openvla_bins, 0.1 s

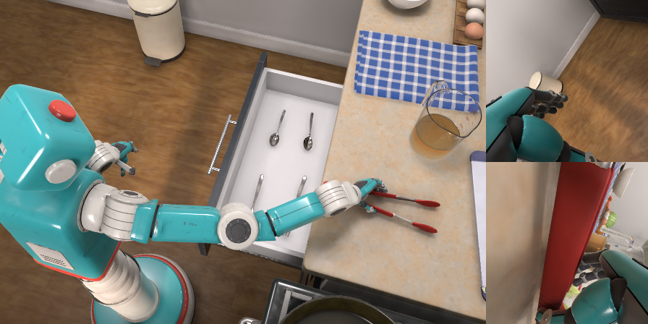R 305 88 993, 72 54 45, 34 -82 45, 42, tips 9 5 82, 13 56 83, 3 58 83, -8 54 80, -18 49 72. L -305 -1 1150, -2 51 86, -28 82 -50, 63, tips 10 8 81, 14 -69 82, 3 -70 83, -8 -70 80, -19 -69 68. Camera 1843, 0 -47 -88

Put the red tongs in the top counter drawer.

128 128 128 128 128 128 95 129 141 124 128 123 127 128 124 127 128 128 128 128 131 128 128 128 128 128 128 128 255 128 128 128 128 128 128 128 128 128 128 128 128 128 128 128
